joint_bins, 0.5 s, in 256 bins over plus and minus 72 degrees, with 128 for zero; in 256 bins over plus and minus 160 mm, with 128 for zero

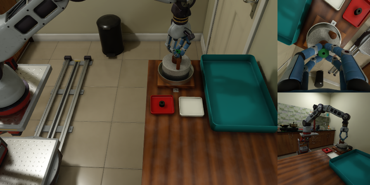R joints -21 54 61 0 65 169, 940 260 971, 0 0 -100, -85 -53 0, 5, tips 19 -11 147, 18 10 146, -18 12 146, -18 -11 146. Torso joints 450. Camera 855 -561 1624, -8 66 -75, 100 7 -5

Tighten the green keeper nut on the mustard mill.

128 128 128 128 128 128 0 128 128 128 128 131 129 128 130 129 128 127 129 128
